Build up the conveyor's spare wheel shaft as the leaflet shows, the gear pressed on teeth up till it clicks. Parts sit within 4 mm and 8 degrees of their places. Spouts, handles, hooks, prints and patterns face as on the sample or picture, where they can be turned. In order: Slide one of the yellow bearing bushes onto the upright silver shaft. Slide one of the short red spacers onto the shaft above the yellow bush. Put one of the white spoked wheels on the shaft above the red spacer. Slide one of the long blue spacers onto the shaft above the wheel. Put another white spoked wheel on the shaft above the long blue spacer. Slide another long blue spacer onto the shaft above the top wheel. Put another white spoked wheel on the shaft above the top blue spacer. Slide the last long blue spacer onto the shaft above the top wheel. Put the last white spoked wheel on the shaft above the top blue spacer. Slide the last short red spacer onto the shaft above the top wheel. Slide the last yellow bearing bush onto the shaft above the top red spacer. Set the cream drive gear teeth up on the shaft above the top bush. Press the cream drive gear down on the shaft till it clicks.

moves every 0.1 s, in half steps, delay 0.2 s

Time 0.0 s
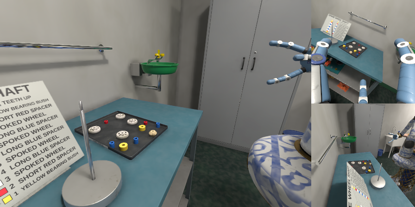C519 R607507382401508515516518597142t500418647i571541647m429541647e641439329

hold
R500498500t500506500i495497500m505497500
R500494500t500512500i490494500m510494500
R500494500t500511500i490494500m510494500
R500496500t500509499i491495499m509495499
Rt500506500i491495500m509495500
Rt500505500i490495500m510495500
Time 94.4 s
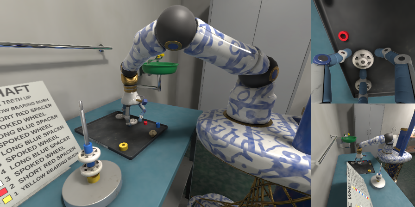C519 R470580410500600500406500466058t500464646i532519646m468519646e511487347

Rt500505500i497498500m504498500
Rt500505500i497498500m504498500
Rt500505500i497498500m504498500
Rt500503499i497498499m503498499
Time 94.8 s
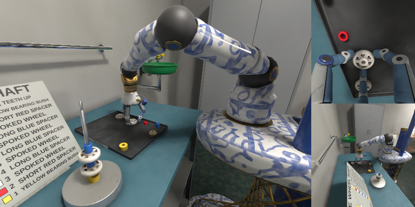C519 R470580410500600500406500466048t500470647i528517646m472516646e511487347

Rt500509497i489493496m511493496
Rt500514494i481489492m519489492
R500498500t500516493i480488491m520488491
R500492500t500515494
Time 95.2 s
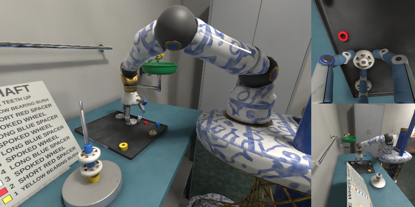C519 R470580410500600500406500466044t500471646i527516646m473516646e511487347

R500482500
R501470501e506490494
R501462501e507488496
R500474500
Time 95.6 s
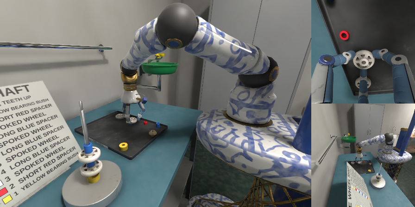C519 R470577410500600500406500466043t500472646i526515646m474516646e511486347

R500490500
hold
hold
R499482490
R497462475501498504500
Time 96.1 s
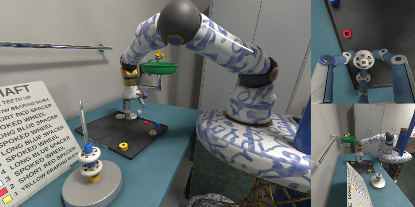C519 R470573410500600500406500466043t500472646i527515646m474516646e512484346

R495444455503496511500
R492434441503496520500e554454444
R492434432504494527500i480490492m518488492
R492438429506492531500
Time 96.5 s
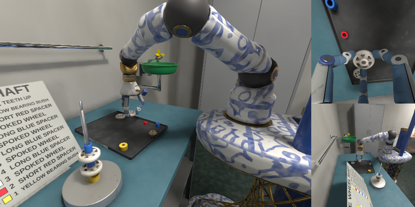C519 R470567406498600501406498465043t500472646i526515646m474516646e517479341

R490440431504490533500e582448449
R492442432501488533500e582456458
R492442429500486531500e584458465
R493440425500486528500e582462469
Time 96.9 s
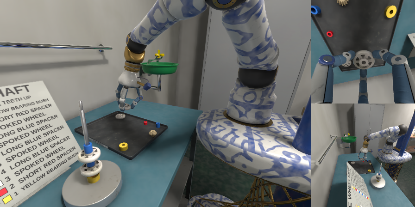C519 R467551389473596503412477459043t500472646i526516646m474516646e534467329

R492438424498484521500e572472476
R490438422497484511500
R490438422499484499500
R490438422500484486500
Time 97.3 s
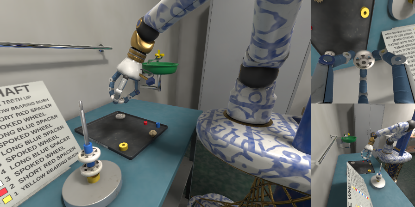C519 R465538373454589499423460450043t500472646i526516646m474515646e551460322

R488438422502484476500e496508493
R486440424503486472500e477514497
R488444428504488467500e465514507
R490448428506490466500e455514514
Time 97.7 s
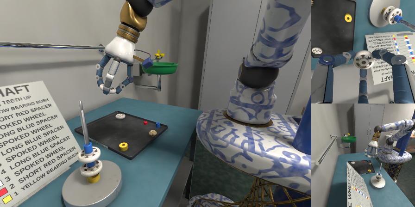C519 R463526357459591494427464442043t500472646i526516646m474515646e556459319

R490450422506490466500e446518517
R489452415506492469500e439522521
R489464418506494475500e443524520
R490478425504496482500e452524517
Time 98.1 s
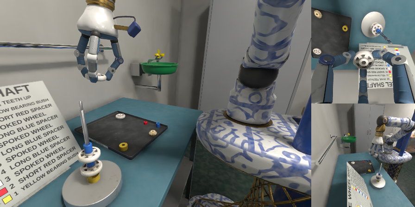C519 R461514341482598496426484435043t500472646i526516646m474515646e548463321

R495490443501498490500e467518510
R497500466499498496500
R497502483
R499502493
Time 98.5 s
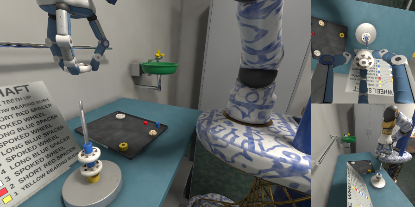C519 R460507322499600501428500431043t500472646i526516646m474515646e538467324

hold
R500500500
hold
hold
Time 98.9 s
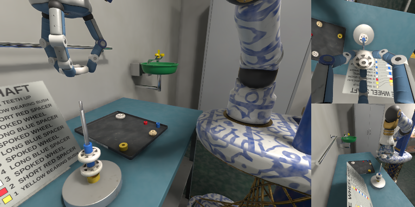C519 R460508320500600500428500431043t500472646i526516646m474515646e537468324

hold
R500516500
R499532501
R499542501
R500544503i481488491m520489491
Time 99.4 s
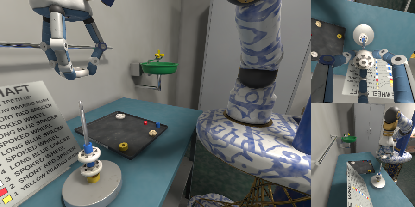C519 R460510320500600500428500431043t500472646i526516646m474515646e538468324

R501542501
R500540500e504516482
R500536500
R500530500
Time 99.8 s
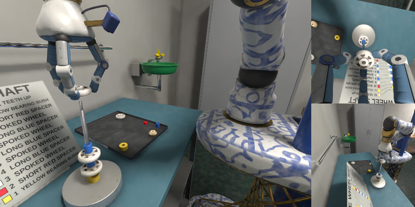C519 R460519320500600500428500431043t500472646i526515646m474516646e539470320

R500522500
R500514500
R500508500i480490492m518488492
hold
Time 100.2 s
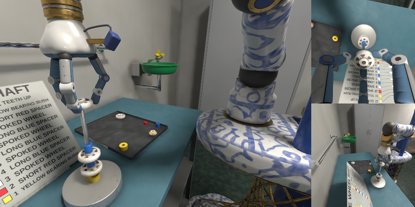C519 R460526320500600500428500431043t500472646i526515646m474516646e540473318

hold
hold
R501498501
hold
R503500500
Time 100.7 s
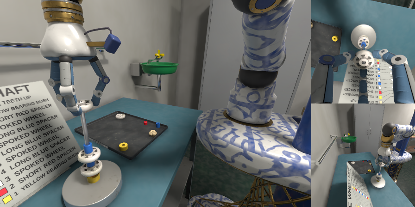C519 R460526320500600500428500431043t500472646i526516646m474516646e540473318

R501504499
R500506500
hold
hold
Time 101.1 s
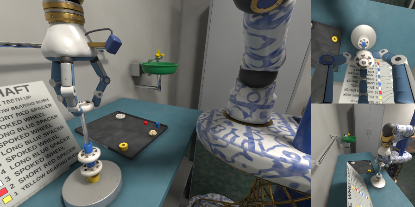C519 R460527320500600500428500431043t500472646i526516646m474516646e540473317

hold
R501512501499500501500t500510496i485492494m515491494
R501524501496500504500t500508498i488494496m511493496
R503526500489500511500t500506498i491495497m509494497
R504524501483500517500t500505499i492496498m507496498e534488486
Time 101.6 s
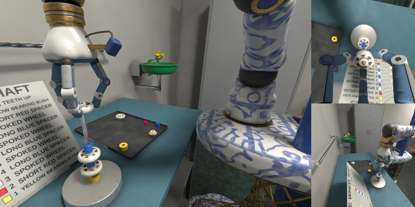C519 R460528320499600500428499431043t500472646i526516646m474516646e541473317

R506526503479500521500t500504499i494497498m506497498
R504530501477500523500t500503499i495497498m506497498
R504532501477500525500m505497498
R504532501477500525500t500502499i497498499m504497499
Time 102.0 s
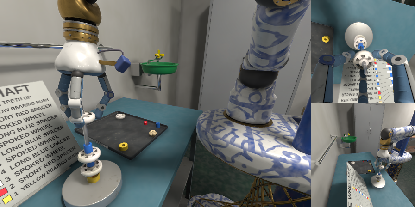C519 R460534320488599488429483432045t500471646i526516646m473516646e547471314

R506532503477500523500t500501500i499500500m501499500e524480504
R506528503479500521500t500498500i501501500m500501500e517484506
R504526501483500520500t500498501e510486507
R504522501487500516500i501500500e503490506
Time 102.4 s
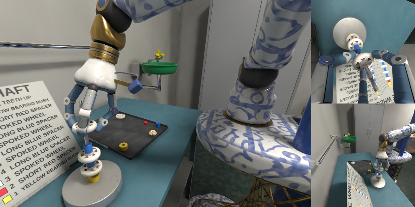C519 R460540320471591471434459437044t500473646i526516646m472517646e554465315

R501520501491500508500t500498500i501501500m500499499e497498503
R500520500t500495500i504502501m497501500e493506499
hold
Rm497501500
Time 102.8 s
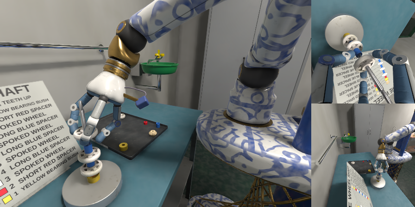C519 R460545321461584462439446442048t500471646i527516646m470518646e555463316

Rt500497500i501500500m499500500
Rm501499500
Ri501500500
hold
R503498503
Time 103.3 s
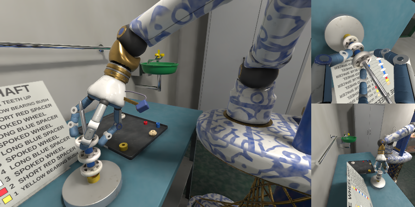C519 R461547321461584462439446442056t500464646i530518646m468519646e554464316

R513486513
R525470526
R541454544
R548450560t500502500i498499500m502499500e535458527
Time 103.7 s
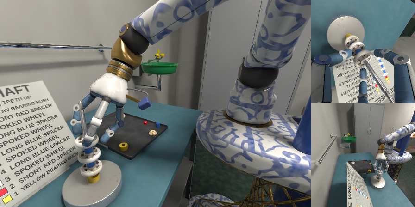C519 R462545322461584462439446442056t500464646i531518646m469518646e555463316

R539468579503502500500t500508500i493496500m507496500e518470524
R529494595507506501500t500511500i490494500m510494500e500480523
R524512603511512503500t500503499i496498499m504498499e493490516
R525520602513516504500t500501500i499499500m501499500e491498506
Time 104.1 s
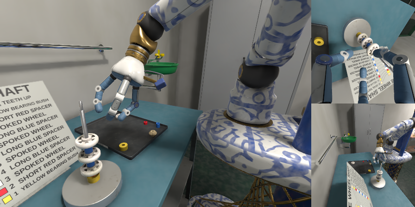C519 R471537337459584464439446442047t500469646i527516647m473516646e561454322

R528524599517518506500t500503500i497498500m503498500e493504499
R532528598520520503500t500504500i496497499m504497499e493508493
R538530595517518500500t500501500i499499500m501500500e486508497
R541530595513518496500t500500501i499500500m501500500e475506508
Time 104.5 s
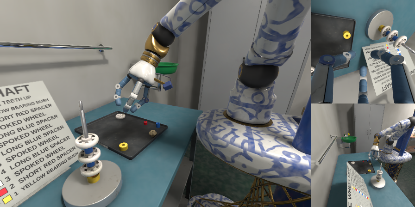C519 R477541360453585478434449444037t500474646i523513646m477513646e560453324

R542532594504516490500t500502499i497498499m503498499e455500528
R545534591494512486500t500501500i499500500m501500500e438494551
R548540588487508487500t500502499i498499499m502499499e425494572
R549544584484506490500t500502500i498499500m502499500e420498585
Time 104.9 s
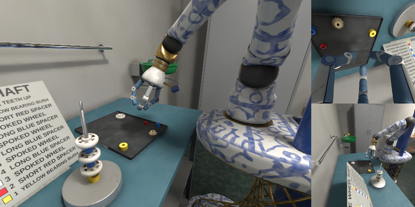C519 R484547378453588488427454449033t500475646i521512646m479512646e554453327

R545550568486504494500t500500501i500500501m499500500e422508580
R539554554489504497500t500502500i498499500m502499500e428520572
R524546533t500499501i502501501m498501501
R511534514
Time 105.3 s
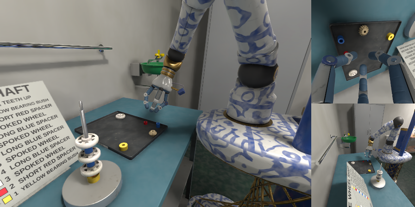C519 R496559397459589480421455458030t500476646i519511646m481511645e537453344

R503518503t500499500
R501506501
hold
hold
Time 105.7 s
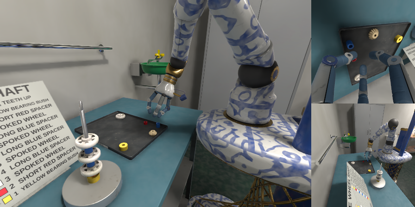C519 R498565400460589480421455459032t500476647i521512647m479512646e529457351

hold
R501510501
R504522504
R503524506
R503518506
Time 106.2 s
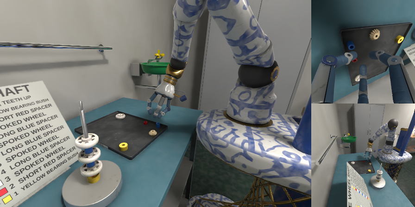C519 R499566400460589480421455459032t500476646i521512647m479512646e528458351

R503512503
R501508501
R501504501
hold
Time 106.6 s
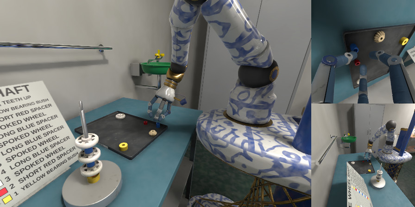C519 R499571401460589480421455459032t500476646i521512647m479512646e525460354

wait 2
R500502500
R500504500
R500506500
hold
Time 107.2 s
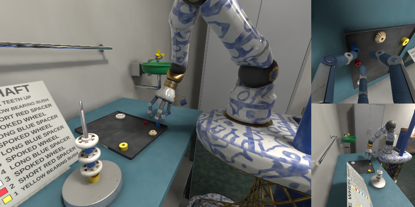C519 R499571401460589480421455459032t500476646i521512647m479512646e524461354

R500504500
R500504500
R500500500
hold
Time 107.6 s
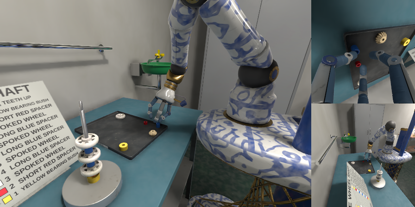C519 R499572401460589480421455459032t500476646i521512647m479512646e524462354

Rt500499501
hold
hold
hold
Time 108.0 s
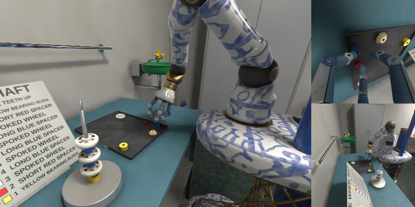C519 R499572401460589480421455459032t500477646i521512647m479512646e524462354

hold
R499502499
R497502497t500498500
R496502493
R494502491
R494500491t500497501
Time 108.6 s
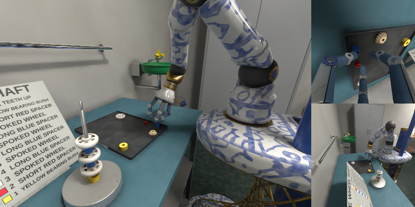C519 R499572401460589480421455459031t500477646i521512647m479512646e524462354

R493500493
R496496496
R499492499499500499500t500500501i498499500m502499500
R501492501501506493500t500502500i496498499m503498499
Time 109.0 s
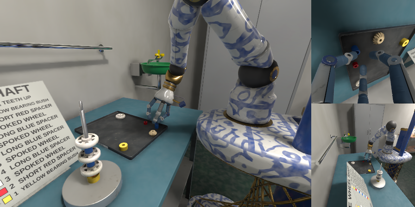C519 R498572399460589480421455459032t500477646i521512647m479512646e524461352

R503496503506512486500t500504499i495497499m504498499
R504500501509518480500t500502500i499500500m501500500
R504500501510522476500t500503499i498498499m502499499
R503500500510526473500t500500501i502501501m499500501
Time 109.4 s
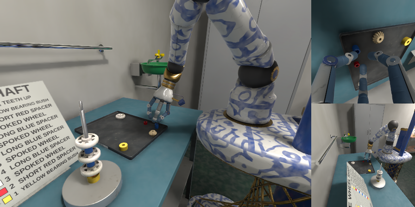C519 R498571400465592484415462463026t500478646i517510646m482511646e527460350

R503502500510528473500
R503502503509528475500t500499500e499532453
R503502503507528476500
R504500501503530477500
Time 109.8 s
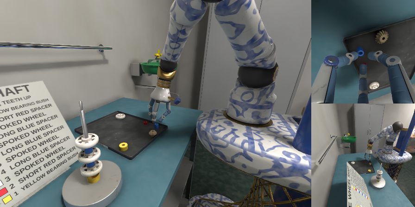C519 R499572400481598496404481479027t500478647i518510647m481511646e529463340

R504502501502530479500
R504502501500526483500
R504502501499518490500
R504500501499510496500
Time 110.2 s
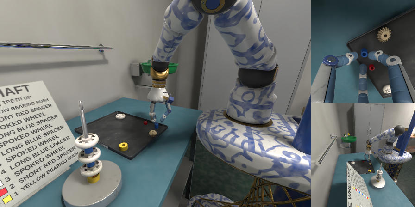C519 R500572400497600500400497500027t500478646i519511647m481511647e527470334

hold
R500500500
hold
hold
hold
